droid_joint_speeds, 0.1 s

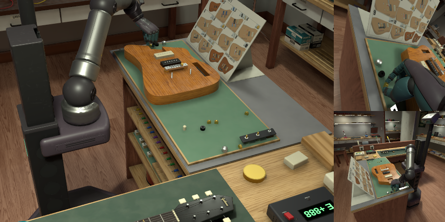R joints -52 51 5 56 -41 84 110, 504 425 884, 1 -1 -100, 70 -72 1, 3, tips 15 32 125, 16 57 126, 7 44 69, -10 41 61, -21 40 55. Torso joints 558. Base. Camera -184 -1321 1831, 33 74 -58, 92 -39 2

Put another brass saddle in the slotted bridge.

[0.04, -0.15, 0.00, 0.03, 0.05, 0.11, -0.05, 1.00, 0.000, 0.000, 0.000, 0.000, 0.000, 0.000, 0.000, 0.000, 0.000, 0.000, 0.000, 0.000, 0.000, 0.000, 0.000, 0.000, 0.000, 0.000, 0.00]
